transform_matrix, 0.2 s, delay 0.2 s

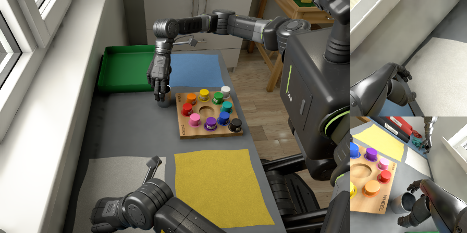R 506 -198 68, 0 0 -100, 26 97 0, 78, tips 15 0 124, 24 93 126, 6 94 126, -10 40 66, -21 39 59. L 617 281 52, 0 0 -100, -98 21 0, 35, tips 15 -22 125, 23 -72 126, 6 -72 125, -10 -40 66, -21 -39 60. Base. Camera 476 502 687, -1 -67 -74, -100 1 0
right matrix: -0.966 0.257 -0.004 0.506 0.257 0.966 -0.002 -0.198 0.003 -0.003 -1.000 0.068; gripper: 0.078; thumb: 0.015 0.000 0.124; index: 0.024 0.093 0.126; middle: 0.006 0.094 0.126; ring: -0.010 0.040 0.066; little: -0.021 0.039 0.059
left matrix: -0.208 -0.978 0.000 0.617 -0.978 0.208 0.003 0.281 -0.002 0.001 -1.000 0.052; gripper: 0.035; thumb: 0.015 -0.022 0.125; index: 0.023 -0.072 0.126; middle: 0.006 -0.072 0.125; ring: -0.010 -0.040 0.066; little: -0.021 -0.039 0.060
base: 0.000 0.000 0.000

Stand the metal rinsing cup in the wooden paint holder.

right matrix: -0.966 0.257 -0.003 0.506 0.257 0.966 -0.001 -0.198 0.003 -0.002 -1.000 0.068; gripper: 0.061; thumb: 0.015 0.010 0.124; index: 0.023 0.085 0.126; middle: 0.006 0.084 0.126; little: -0.021 0.040 0.059
left gripper: 0.036; ring: -0.010 -0.040 0.067; little: -0.020 -0.039 0.060
